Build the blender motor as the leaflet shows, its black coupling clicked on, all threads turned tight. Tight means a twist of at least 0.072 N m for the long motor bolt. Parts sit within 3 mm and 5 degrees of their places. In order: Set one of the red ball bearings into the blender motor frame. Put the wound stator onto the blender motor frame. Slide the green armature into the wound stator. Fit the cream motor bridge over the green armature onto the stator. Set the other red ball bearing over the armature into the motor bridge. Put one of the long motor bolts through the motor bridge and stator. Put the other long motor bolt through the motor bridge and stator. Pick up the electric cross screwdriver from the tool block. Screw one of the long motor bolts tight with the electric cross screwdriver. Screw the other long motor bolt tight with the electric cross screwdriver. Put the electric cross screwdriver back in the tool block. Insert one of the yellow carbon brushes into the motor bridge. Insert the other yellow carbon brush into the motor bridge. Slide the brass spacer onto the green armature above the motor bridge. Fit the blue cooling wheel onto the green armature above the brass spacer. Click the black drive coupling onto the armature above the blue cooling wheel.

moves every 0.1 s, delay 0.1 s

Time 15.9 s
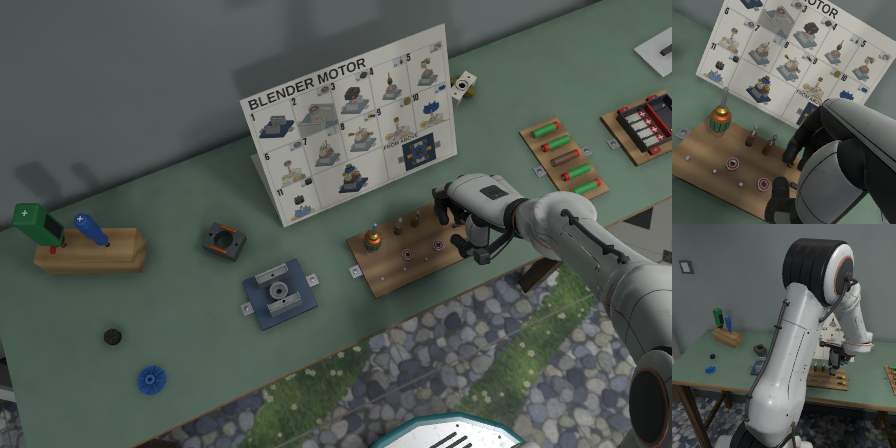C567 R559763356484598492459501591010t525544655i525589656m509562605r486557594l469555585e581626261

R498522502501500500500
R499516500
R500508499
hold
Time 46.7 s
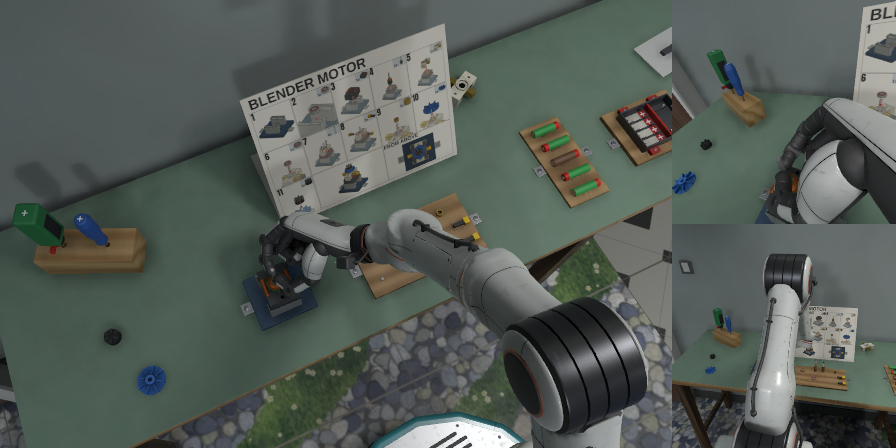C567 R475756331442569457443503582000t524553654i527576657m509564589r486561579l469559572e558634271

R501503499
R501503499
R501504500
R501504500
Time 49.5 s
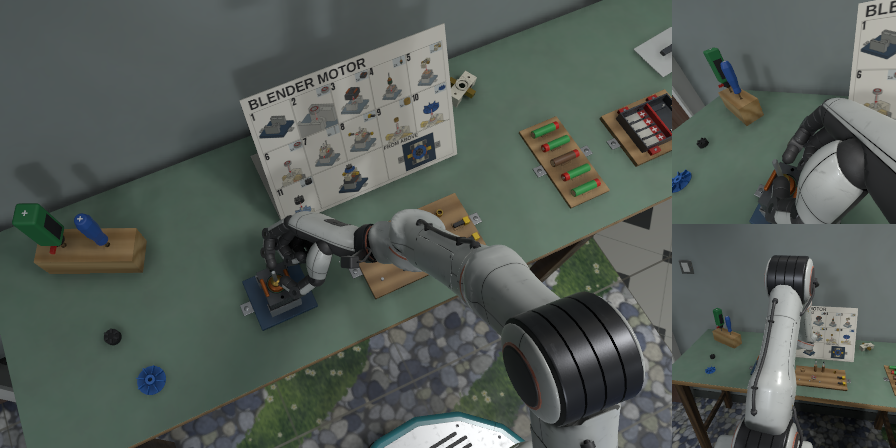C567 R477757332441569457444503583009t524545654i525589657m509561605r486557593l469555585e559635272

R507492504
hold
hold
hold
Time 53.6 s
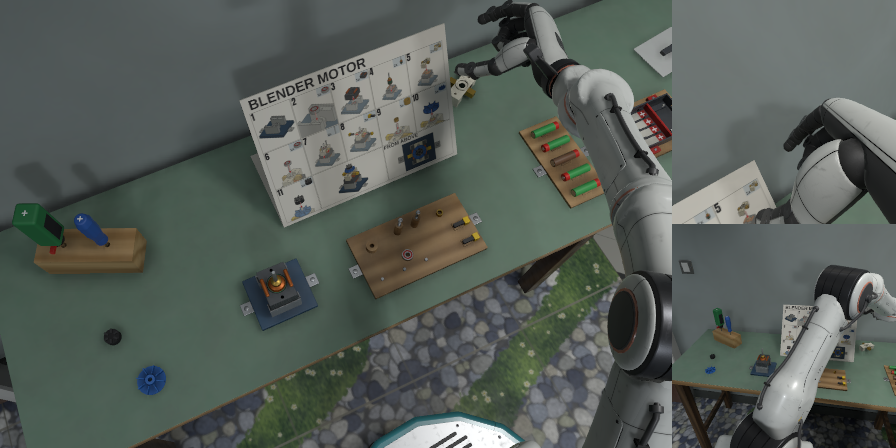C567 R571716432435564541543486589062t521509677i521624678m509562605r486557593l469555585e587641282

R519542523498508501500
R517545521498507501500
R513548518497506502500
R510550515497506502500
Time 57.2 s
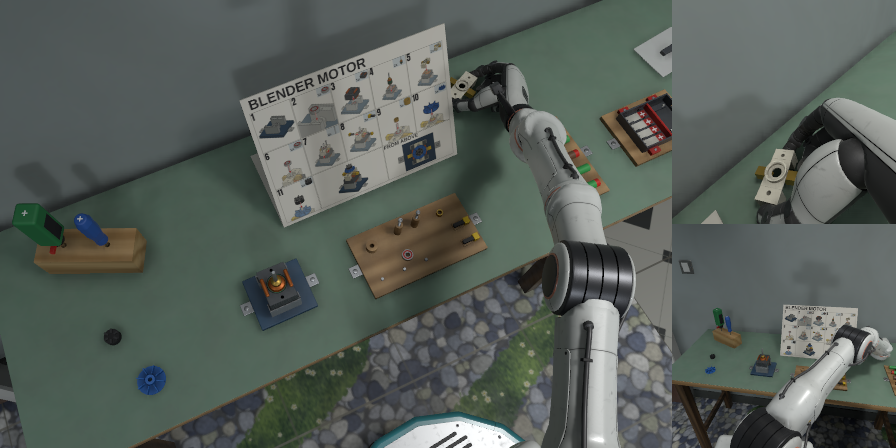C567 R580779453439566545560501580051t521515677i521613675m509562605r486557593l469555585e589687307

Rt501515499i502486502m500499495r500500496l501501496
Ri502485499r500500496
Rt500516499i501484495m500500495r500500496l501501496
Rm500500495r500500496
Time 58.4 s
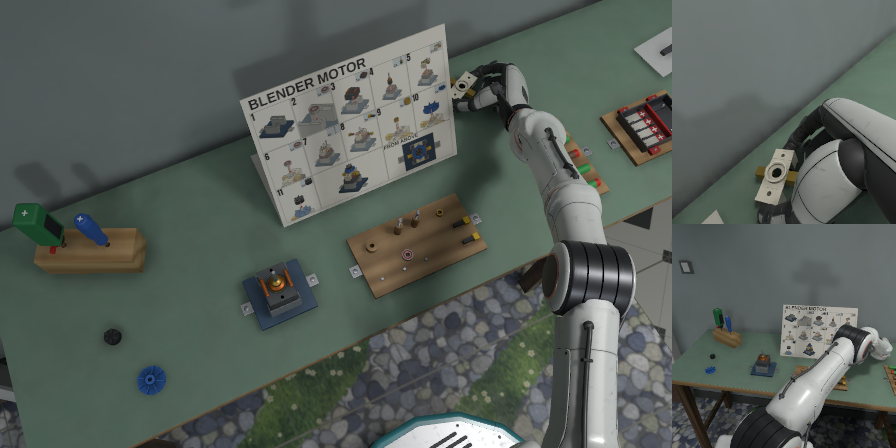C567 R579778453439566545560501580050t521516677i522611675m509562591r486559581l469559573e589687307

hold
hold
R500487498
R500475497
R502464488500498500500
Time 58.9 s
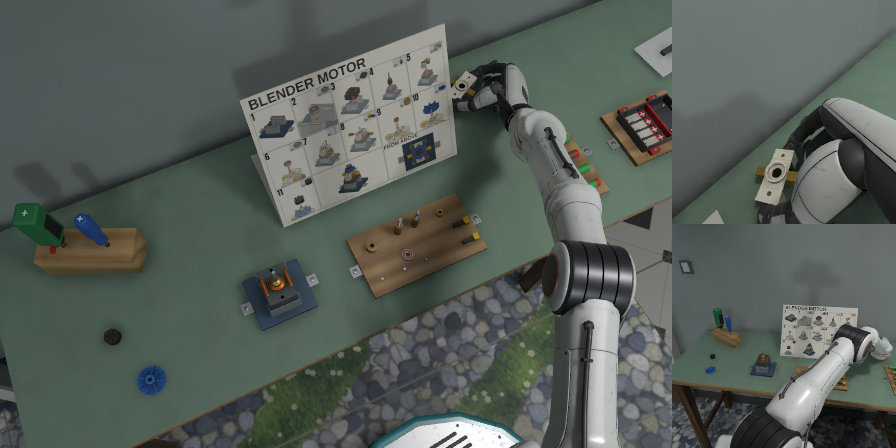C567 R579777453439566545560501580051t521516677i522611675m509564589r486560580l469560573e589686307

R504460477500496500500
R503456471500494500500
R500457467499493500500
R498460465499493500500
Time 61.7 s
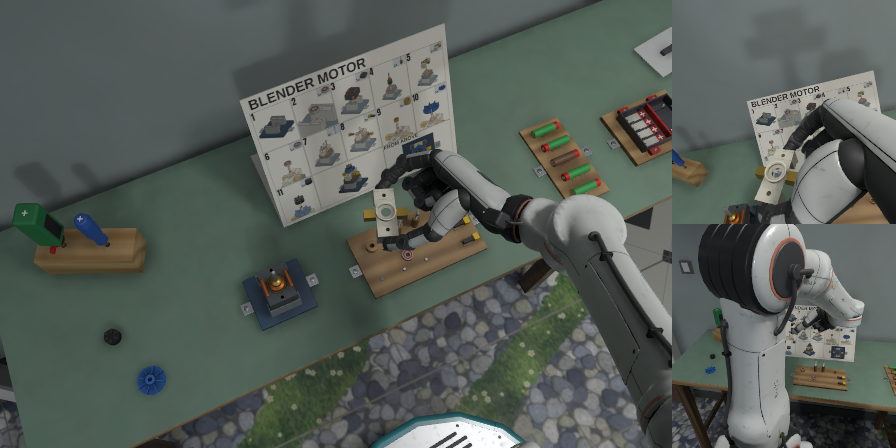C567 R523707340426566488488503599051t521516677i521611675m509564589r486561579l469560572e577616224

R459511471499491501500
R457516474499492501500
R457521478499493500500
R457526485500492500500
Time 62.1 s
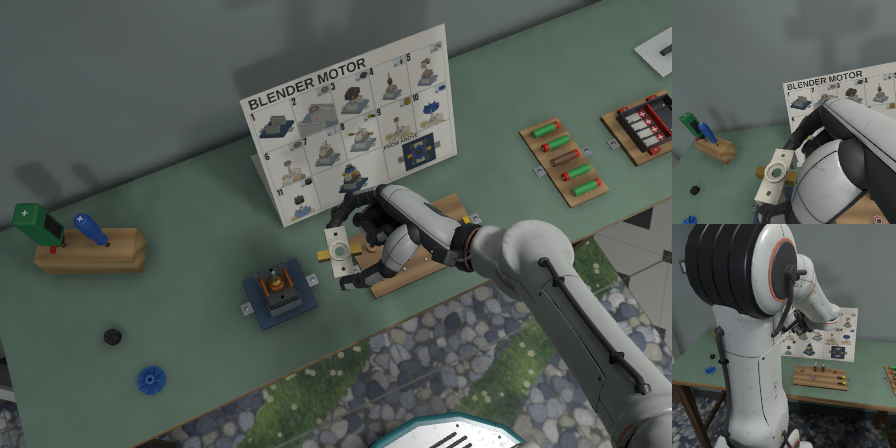C567 R505712326428566479475504597051t521516677i521611675m509564589r486561579l469560572e576616222

R460530493500493501500
R463536502499494501500
R468538511499494501500
R474538519500494501500
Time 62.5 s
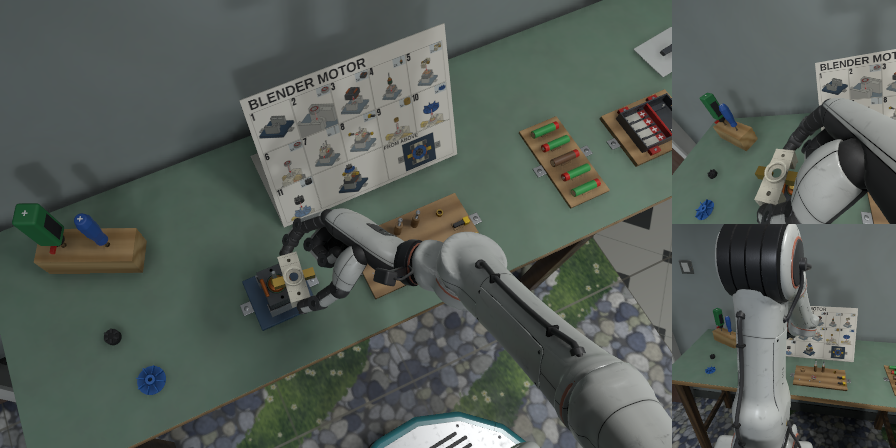C567 R487725322431566470465505593051t521516677i521611675m509564589r486561579l469560572e572618236

R481537523500496501500
R489532520500498501500
R494528515501499500500
R498521508501500500500
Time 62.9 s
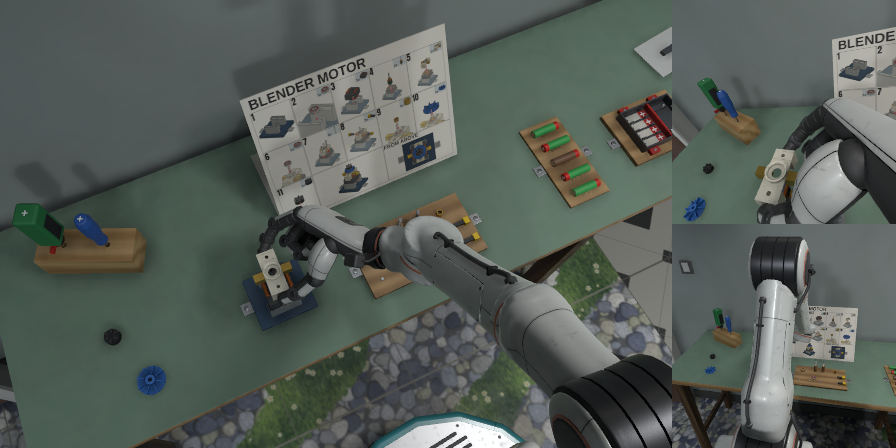C567 R478741330433565464457506590051t521516677i521611675m509564589r486561579l469560572e563626258

R500516502
R501508500
hold
hold
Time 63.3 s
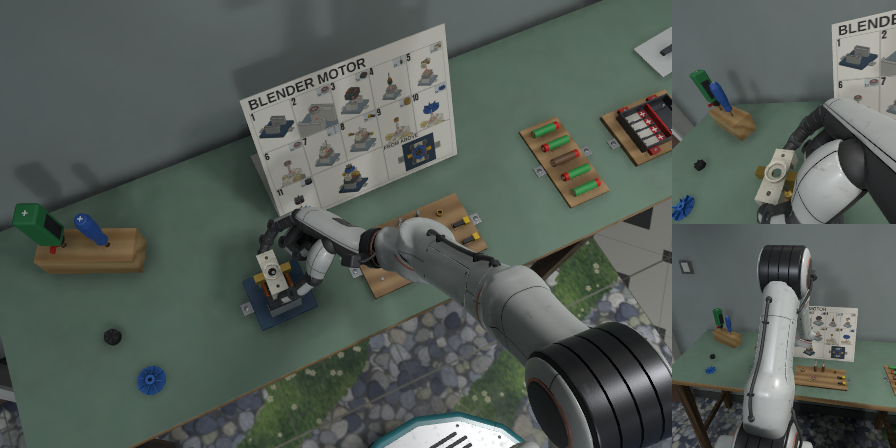C567 R477748332434566464457506590051t521516677i521611675m509564589r486561579l469560572e561629264

hold
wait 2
R501500500
hold
hold
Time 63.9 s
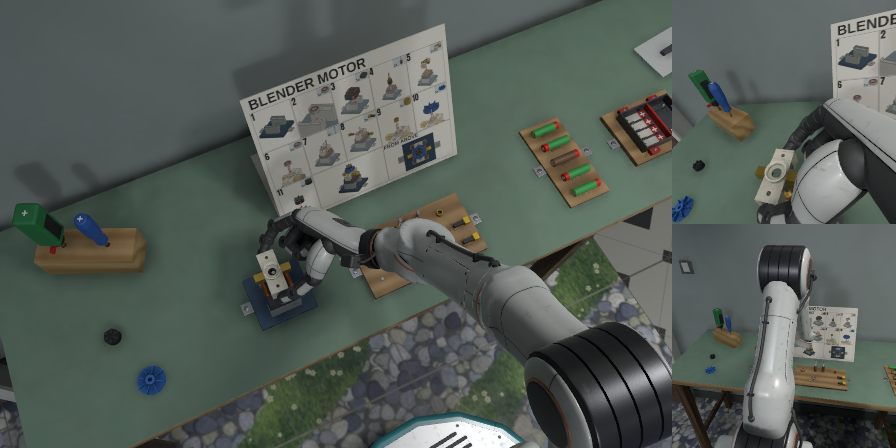C567 R477749332433566464457505590051t521516677i521611675m509564589r486561579l469560572e561629264

hold
R501500499
R501502499501499501500
R501503499
hold
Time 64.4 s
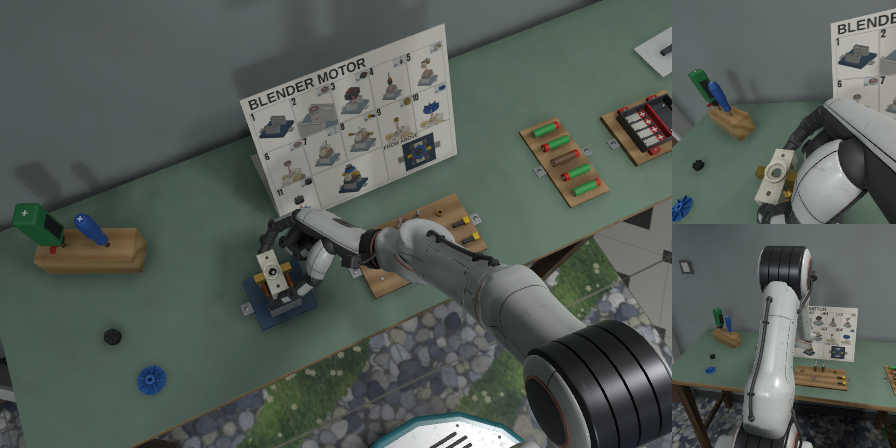C567 R477749332433566464457505590051t521516677i521611675m509564589r486561579l469560572e561630265

R501501500
R501502499
R501503499
R501504499
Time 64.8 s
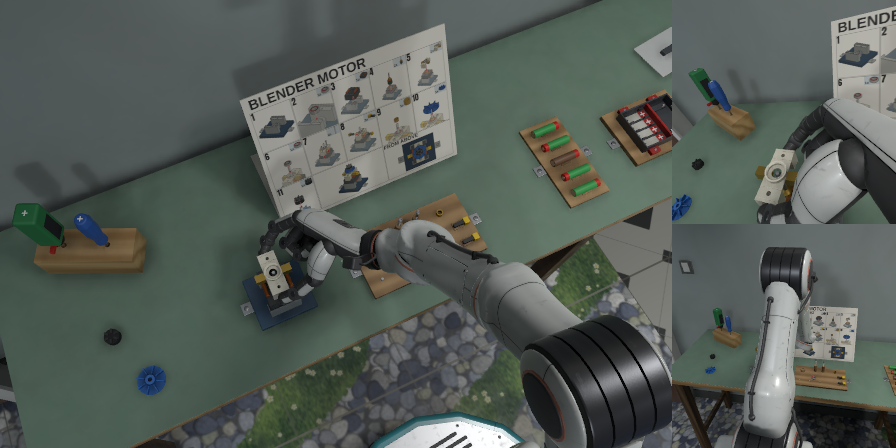C567 R477750332433565464456504590051t521516677i521611675m509564589r486561579l469560572e560630266

R501504499
R501504499
R501504499
R501504500
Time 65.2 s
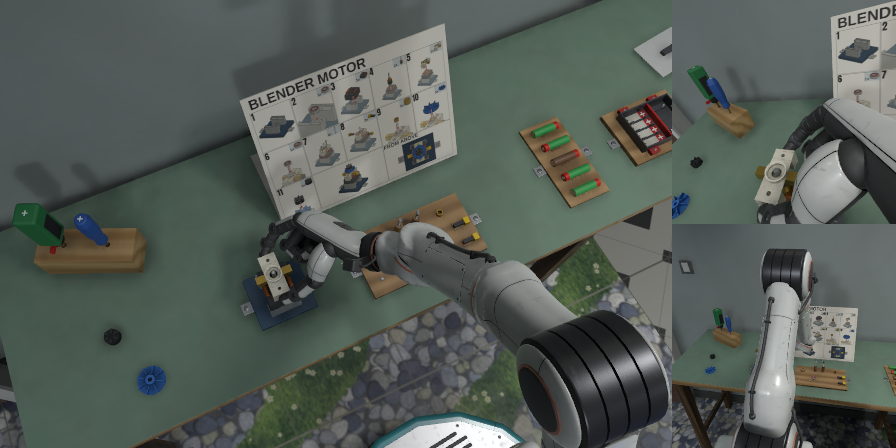C567 R478753332433565464456504590051t521516677i521611675m509564589r486561579l469560572e560631267

R501504500
R501504499
R500504499
R500504499
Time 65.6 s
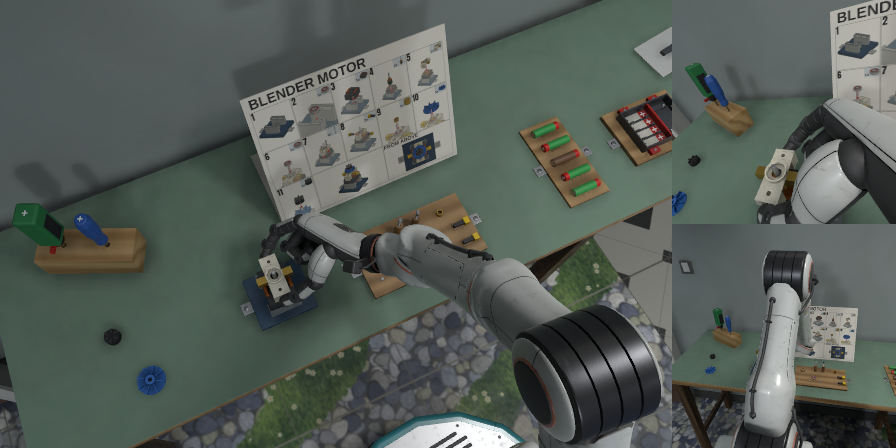C567 R478755332433565464456504590051t521516677i521611675m509564589r486561579l469560572e559632269

R501504499
R501504499
R501504499
R501504499
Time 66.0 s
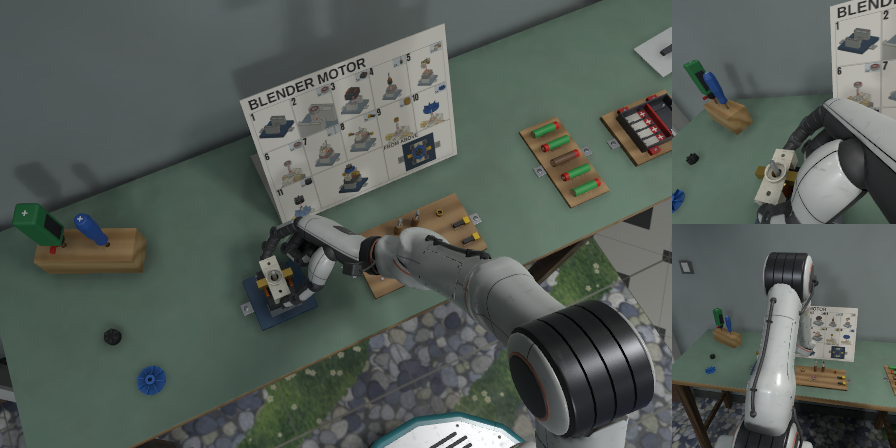C567 R478757332433565464456504590051t521516677i521611675m509564589r486561579l469560572e559634270

R501504500
R501504500
R501504499
R501504499
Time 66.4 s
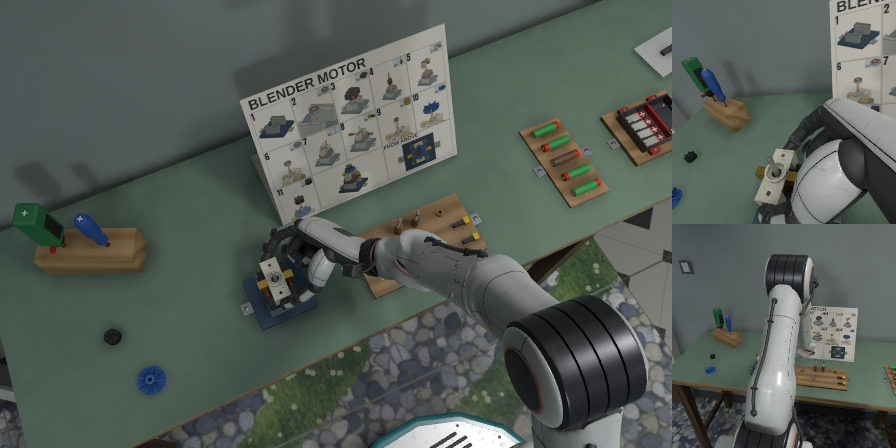C567 R478760332433565464456504590051t521516677i521611675m509564589r486561579l469560572e558635272

R500503499
hold
Rt500516498
hold
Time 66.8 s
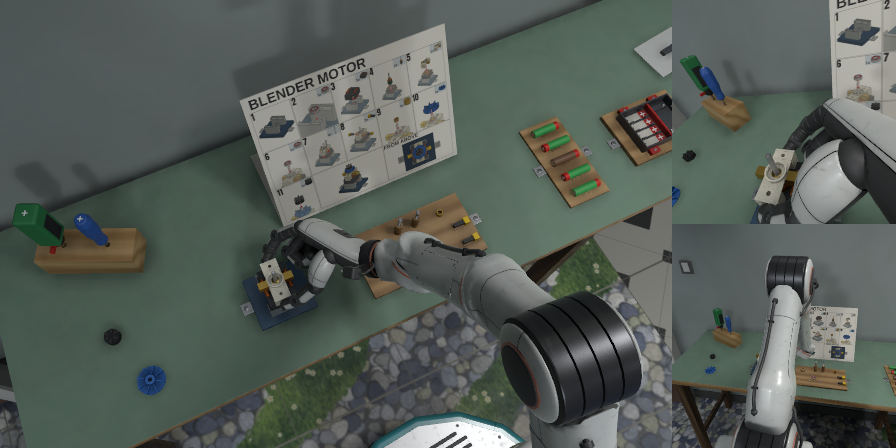C567 R477761332433565464456504590051t522516677i521611675m509564589r486561579l469560572e558636273

hold
Rt500508500i500493499
Rt500500501i499500500
Rt500499500i500501502
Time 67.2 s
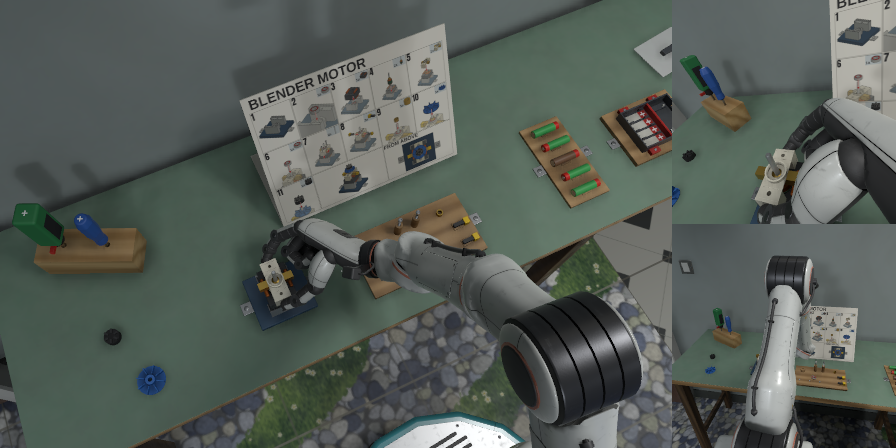C567 R477761332433565465456504590051t521515676i521612675m509564589r486561579l469560572e558636273

Rt500499500i500502503
Rt500498500i500502503
Rt500497500i500502501
Rt500495500i500507501m500499506r500498505l501497503
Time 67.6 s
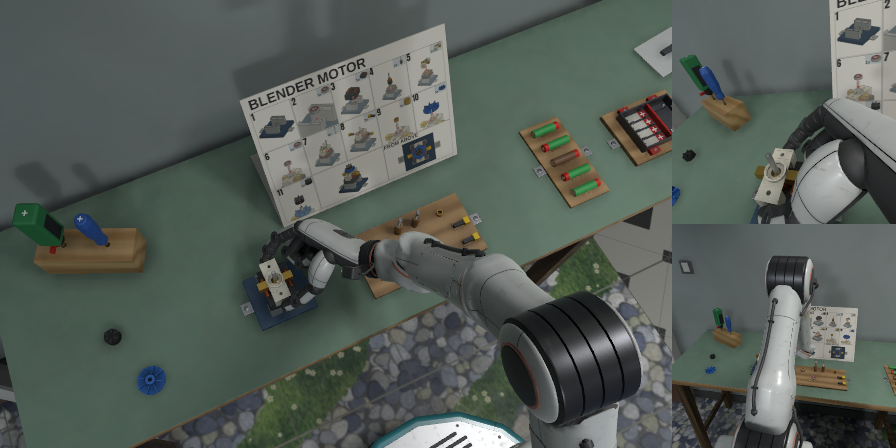C567 R477761332433565464456504590055t521513677i521615678m509564589r486561579l469560572e558636273

Rt500498500i500507500m500499508l500498504
Rm500499508r500496506l501497508
Rt500501500m500500509r500499507l501499504
Rm500499508l501500502
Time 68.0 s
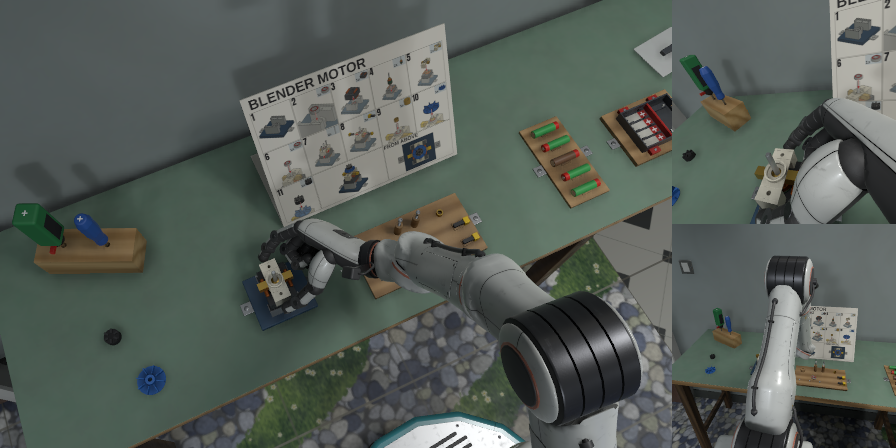C567 R477761332433565464456504590061t521510677i521622678m509563597r486557585l469557578e558636273

Rt500501500m500499506r500500506l500500502
Rm500500503r500500503
Rr500500503l500500502
R504494501m500500501r500500502l501500502
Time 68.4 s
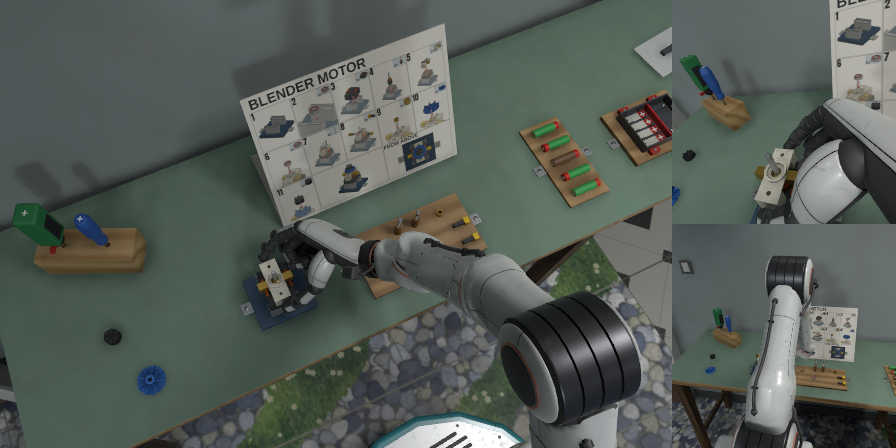C567 R477761332433565464456504590060t521511677i521622678m509562604r486557592l469556581e558636273

R510485503l501500502
R514479505
R514480506l500499502
R510486504
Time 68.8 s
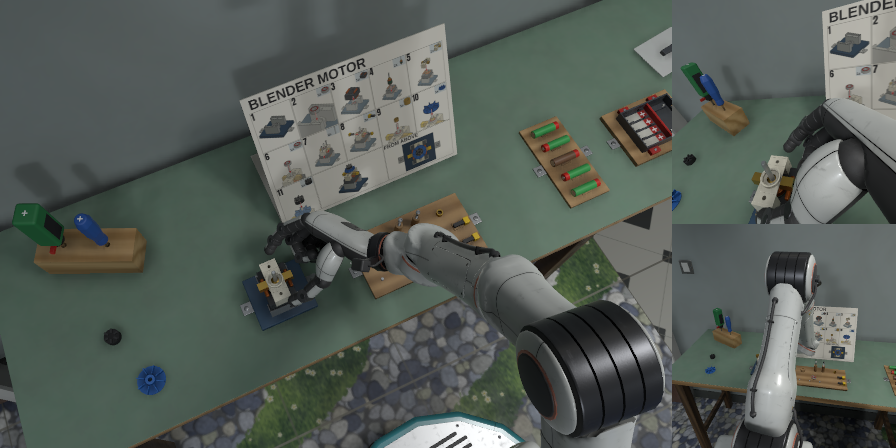C567 R481756334433565465457504590060t521511677i521622678m509562605r486557594l470556583e561633270

R504493501
hold
R500499499l501500500
hold
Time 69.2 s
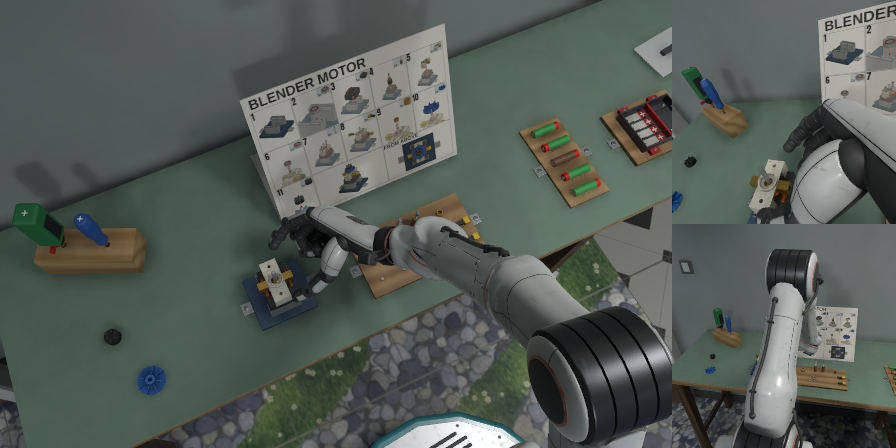C567 R483752335433565464456504590060t521511677i521622678m509562605r486557594l469555584e562631268

R501494499
R501486499
R501477499
R501470500
R500469500
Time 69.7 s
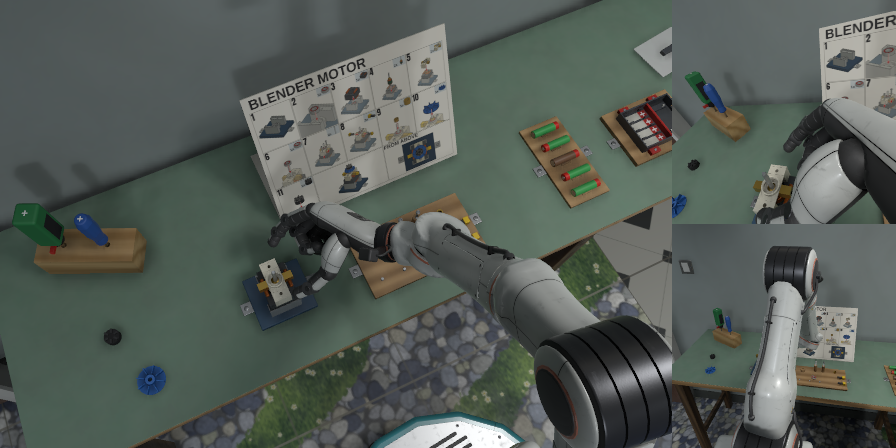C567 R483747335433565465457504590060t521511677i521622678m509562605r486557594l470555584e564629265

R500471500
R500478499
R501483499
R501489499
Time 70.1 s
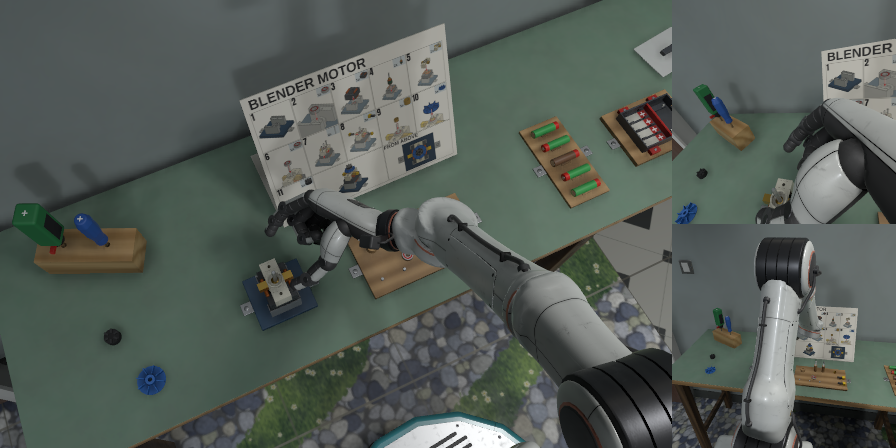C567 R483735335433566465457504590060t521511677i521622678m509562605r486557594l470555584e566625257

R501495499
hold
hold
B500502499
B500509495
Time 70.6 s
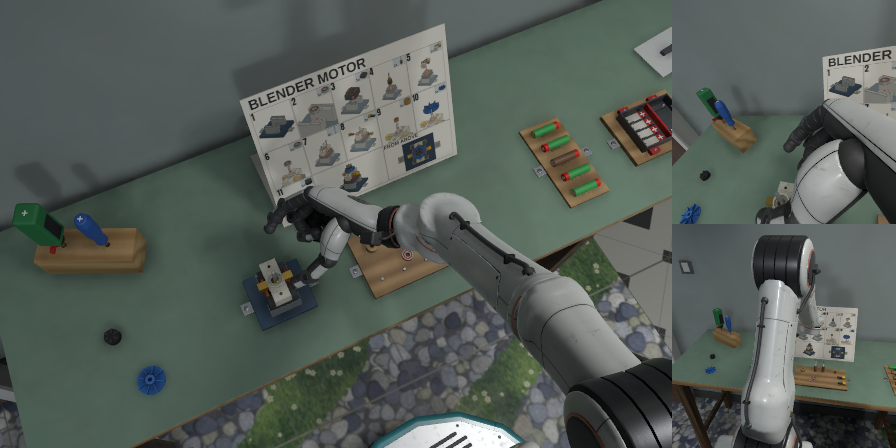C567 R483733335433565464456504590060t521511677i521622678m509562605r486557594l470555584e566624255

R500499499 B499519491
B498529486
B498538481
B499546477
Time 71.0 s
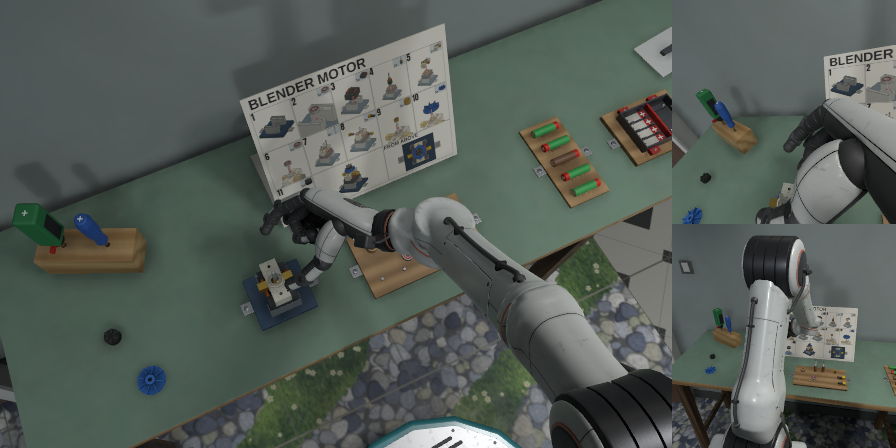C567 R480732334432565466459504591060t521511677i521622678m509562605r486557594l470555584e561624252

B499553474
B499558471
B498562469
B498566467
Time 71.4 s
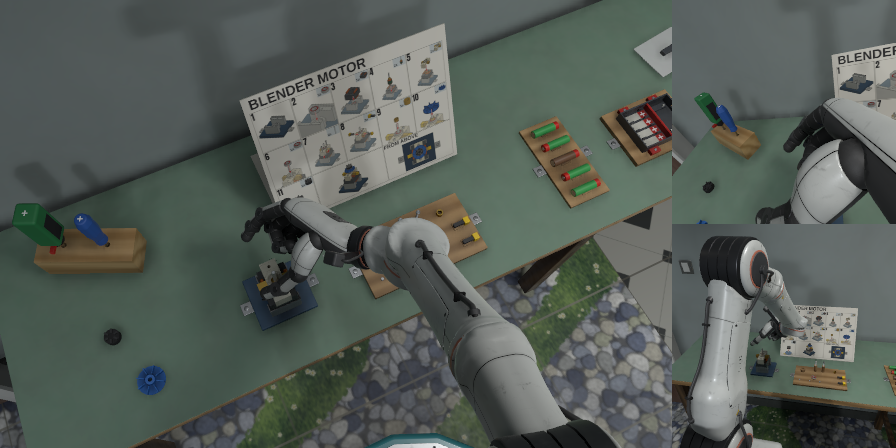C567 R471732330430565472466504594060t521511677i521622678m509562605r486557594l470555584e545624242

B499567467
B499568466
B499566466
B499562468
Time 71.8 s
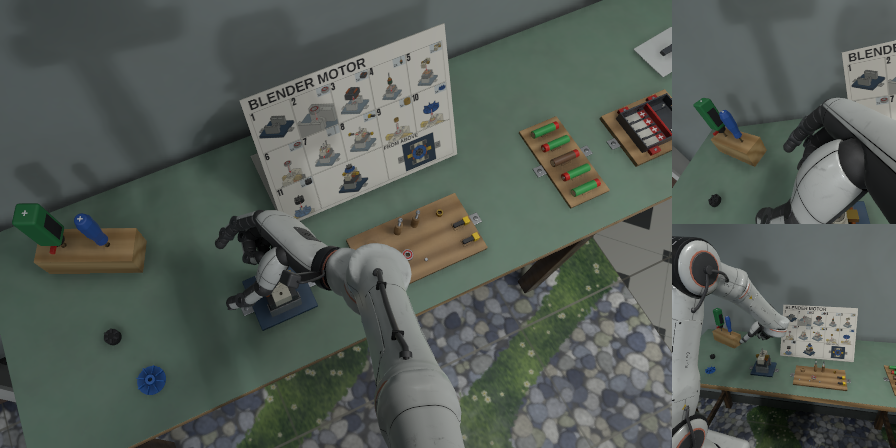C567 R458732327427565479476504597060t521511677i521622678m509562605r486557594l470555584e523624232

B499559471
B498552474
B498546477
B499538481
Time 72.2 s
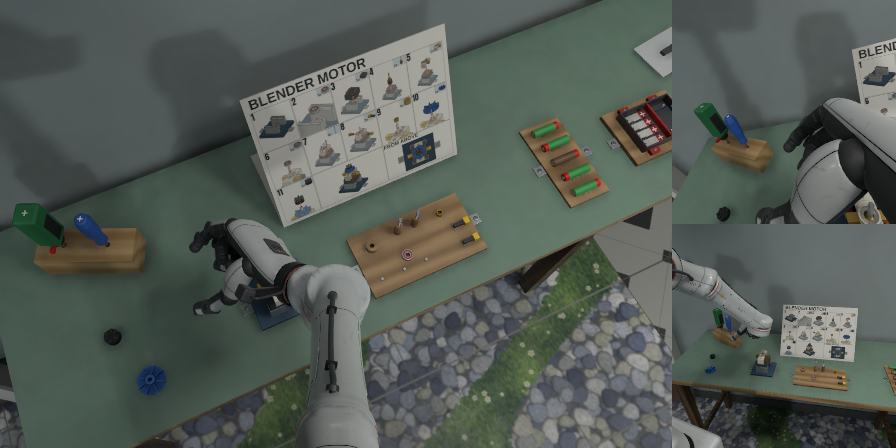C567 R447733325426565486485504599060t521511677i521622678m509562605r486557594l470555584e503624224

B499529486
B499519490
B499510495
hold
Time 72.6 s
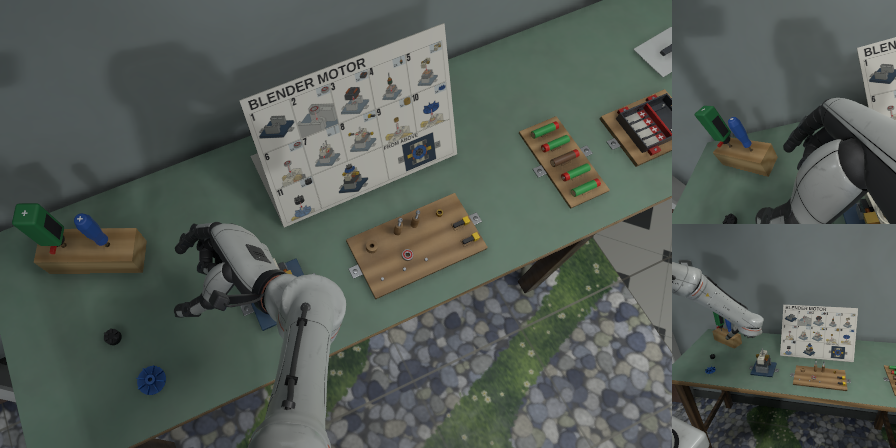C567 R441733324425565489489504599060t521511677i521622678m509562605r486557594l470555584e492624221

hold
hold
hold
R501498500
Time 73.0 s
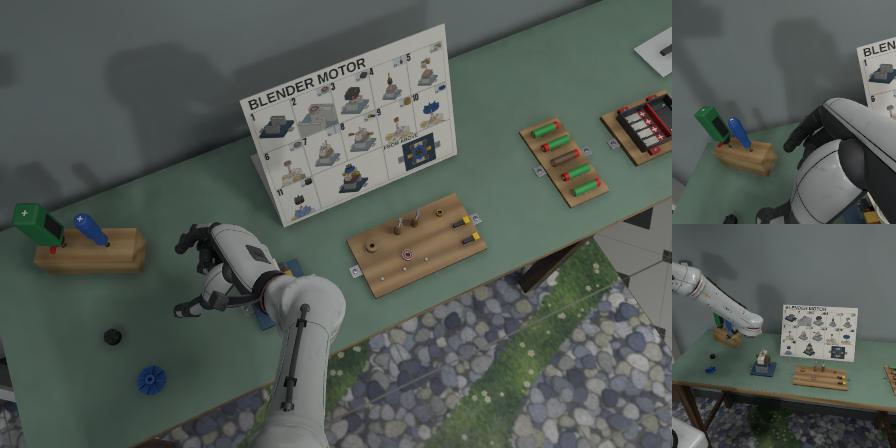C567 R441732324425565489490504599060t521511677i521622678m509562605r486557594l470555584e492624221

R504495507503502501500t500506500i500494500
R507491517507504501500t500510499i500488495
R512486526511506501500t500512494i500488493
R516482533514508501500t500511487i501488484
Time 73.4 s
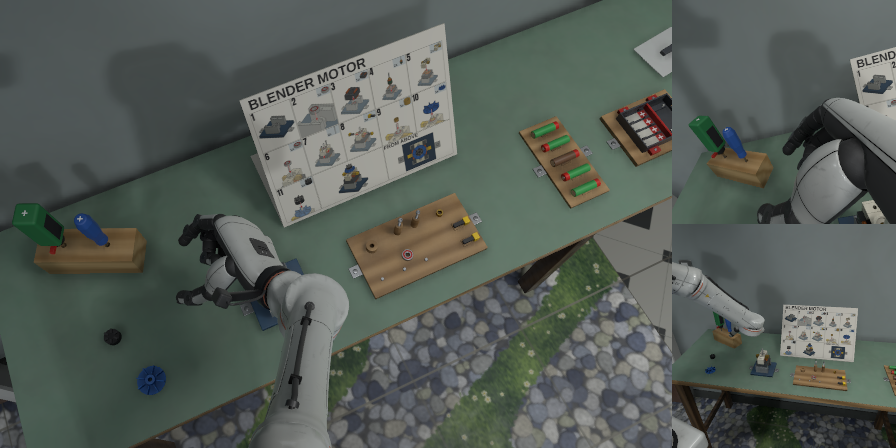C567 R442731328424565495492499600051t521516677i521615677m509562605r486557594l470555584e492624221

R519480536515509500500t501509484i502489483
R521480537516510499500t500503491i502490487
R524480536516512499500t502505490i502490494
R527480535515513498500t502509494i501491499
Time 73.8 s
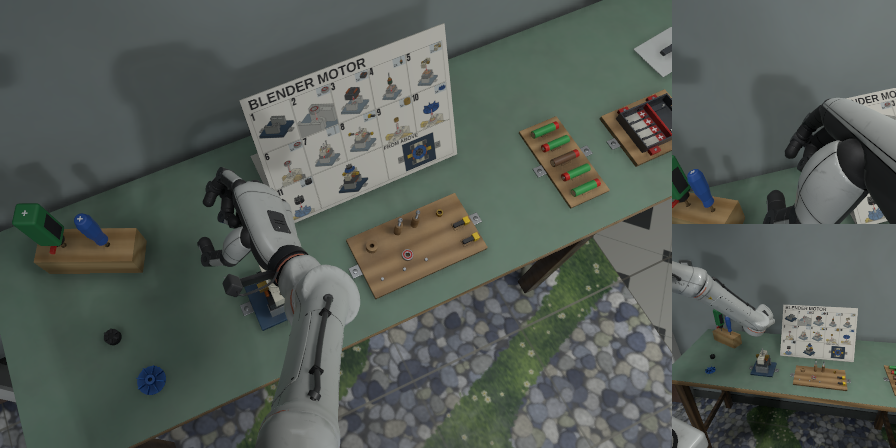C567 R451722348426564522506475597030t522529661i523598657m509562605r486557594l470555584e493625224

R529481533513513497500t502512495i501495500
R531483532513514496500t501509498i501495500
R534484530512515495500t501506499
R536485527511515495500t500502500
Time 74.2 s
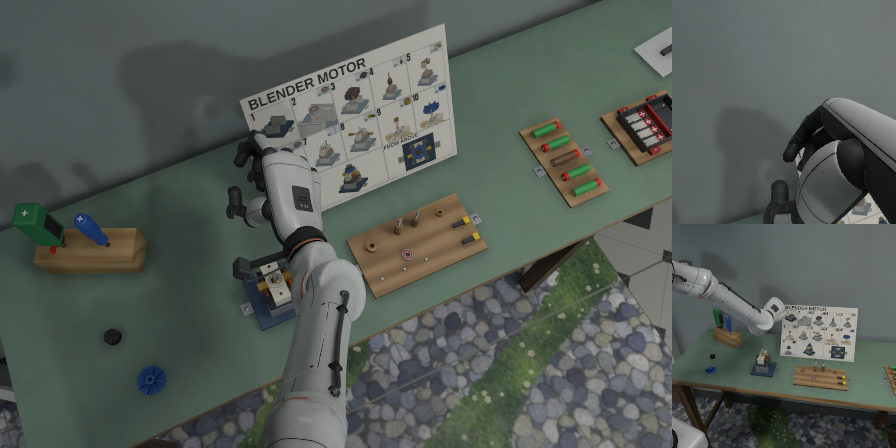C567 R464714364436561547522456587014t524540655i525591657m509562605r486557594l470555584e494627226

R539485525510516494500t500501500
R541487523508517494500t500502500
R542490519506517494500t500500499i500498499
R543493516505517493500t500503498i500496498m500500497r500500497l500500498
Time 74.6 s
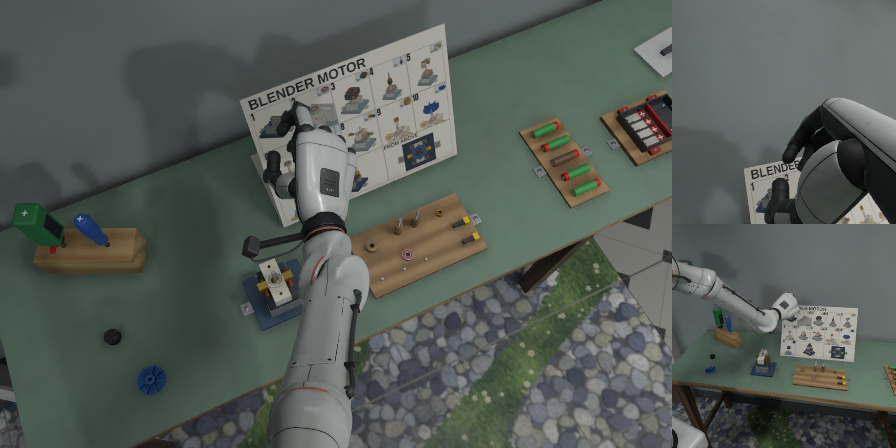C567 R480709375452558565534444575011t524543655i525589657m509562605r486557594l470555584e495628228

R545495513504518492500t500501500i499500500m500500501r499500500l500500501
R545498510502518493500m500500501r500500501l500500501
R545501507500518493500
R546503504498518493500i500501500
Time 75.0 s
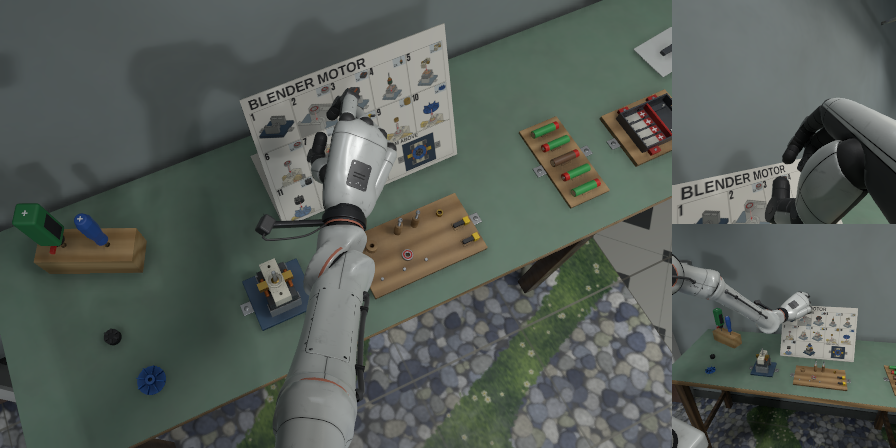C567 R504707383479559578547436561009t524544654i525589656m509561605r486557594l470555585e495629230

R545506499497518494500
R544508496495518494500
R542512493493518495500
R540516490491517496500
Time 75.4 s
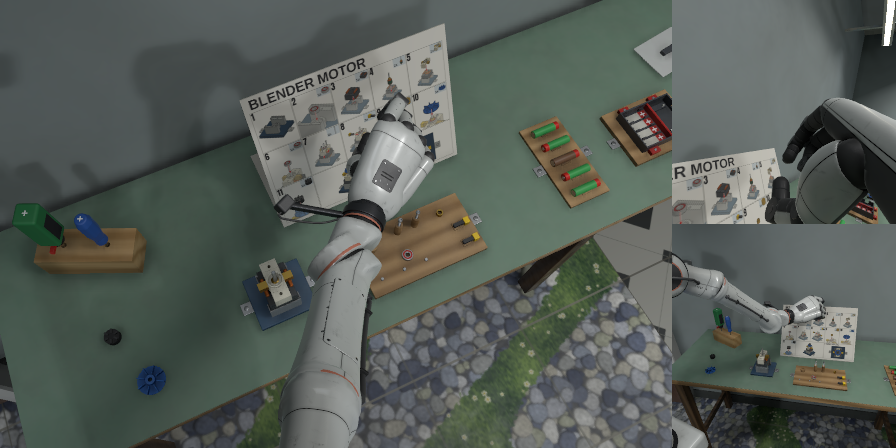C567 R524710383504564576555435552010t524544655i525589656m509562606r486557594l470555585e496630232

R538520486489516496500
R534521483488515497500
R529523481487514499500
R526525480486513500500
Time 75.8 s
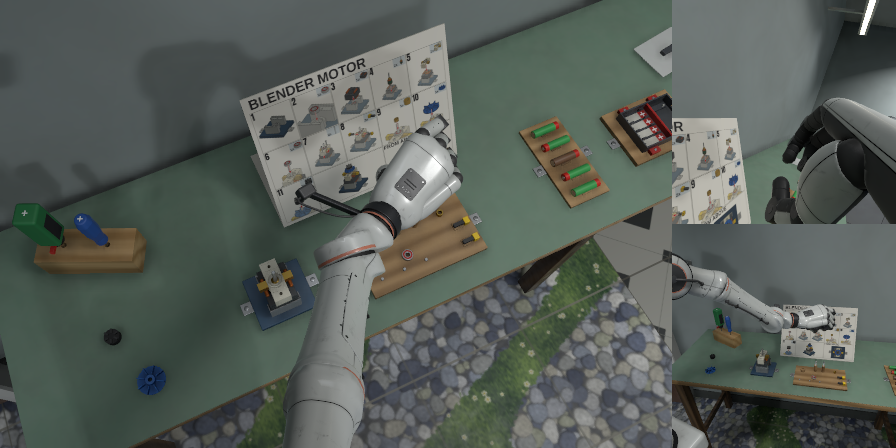C567 R541720376523575562564441549010t524544655i525589656m509562606r486557594l470555585e497632234

R521527478485512501500
R516530476484510503500
R510530477484508505500
R506531477483507507500
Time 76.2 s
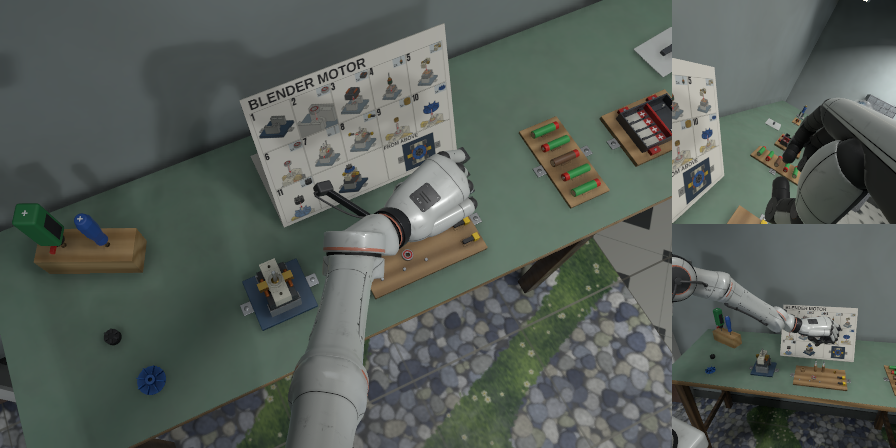C567 R550734366528588539574454549010t524544655i525589656m509562606r486557594l470555585e498633236

R501532478483505508500
R497531480484503509500
R494528483486502510500
R491526485487501511500
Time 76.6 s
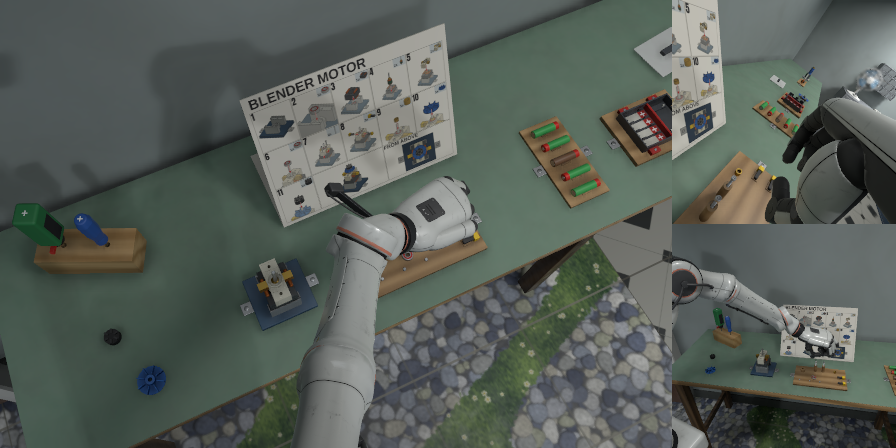C567 R550748355518597516582477553010t524544655i525589656m509562606r486557594l470555585e499635239

R490521489490499510500
R491516493493498509500
R493511495495499507500
R496507497496499505500
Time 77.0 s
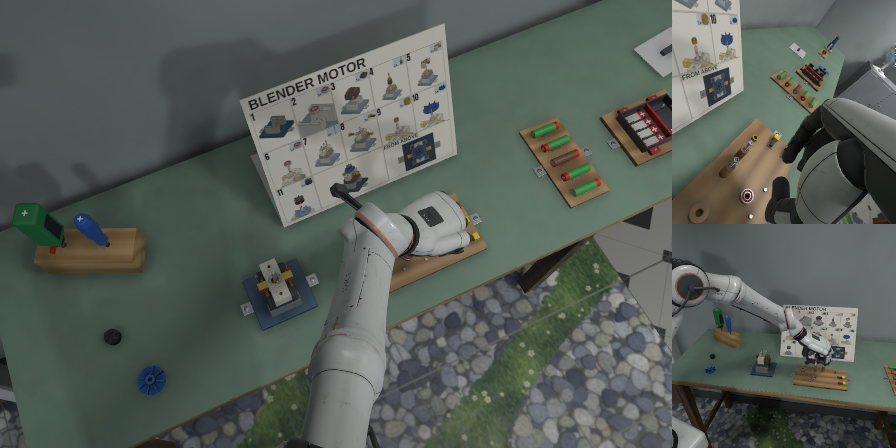C567 R545758351503600502583496555010t524544655i525589656m509562606r486557594l470555585e501638241

R498503498
hold
hold
hold
R498509499
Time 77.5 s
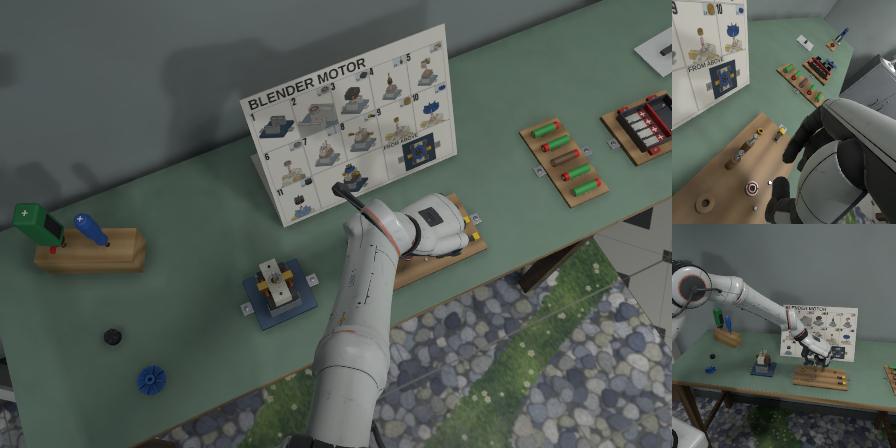C567 R544759350500600499583500556010t524544655i525589656m509562606r486557594l470555585e502639242

R496520500
R495527500
R496525500
R497522498
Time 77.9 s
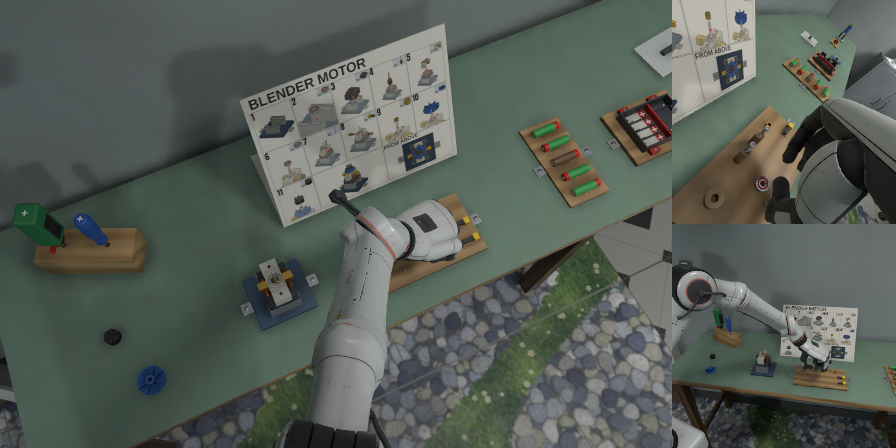C567 R543767351500600499583500556010t524544655i525589656m509562606r486557594l470555585e502642246

R499516499
R500507499
hold
hold
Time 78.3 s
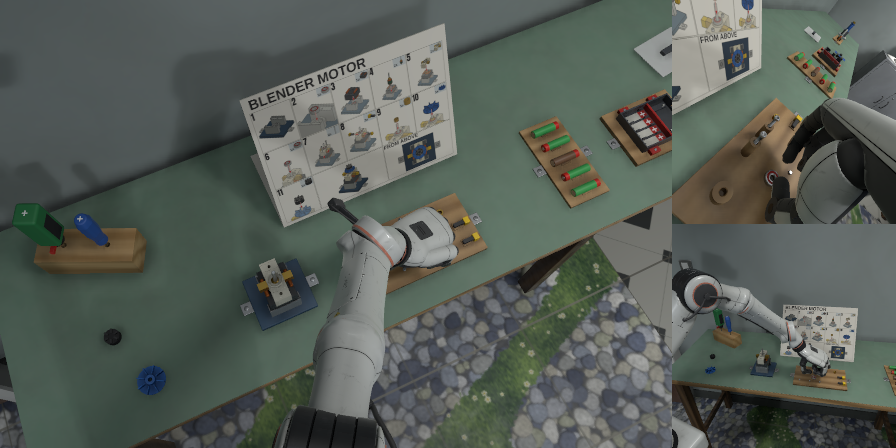C567 R542774351500600499583500556010t524544655i525589656m509562606r486557594l470555585e502645249

hold
R499507499
R499514499
R500515499
R500510500
